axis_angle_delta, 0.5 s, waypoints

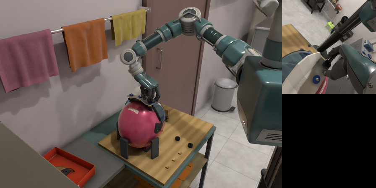R 437 -271 1087, 1 0 -100, -97 26 -1, 32, tips 15 24 124, 23 71 125, 7 71 125, -10 40 66, -21 39 59. Base. Camera 330 646 1639, 14 -86 -50, -99 -16 0

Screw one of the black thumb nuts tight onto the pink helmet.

position: 0.0 0.0 -0.2; rotation: 0.08 0.04 -1.00 1.2; gripper: 2.2; thumb: 0.0 0.5 -0.1; index: 0.0 -0.4 0.0; middle: 0.0 -0.6 0.0; ring: 0.0 0.0 0.0; little: 0.0 0.0 -0.1
base: 0.0 0.0 0.0
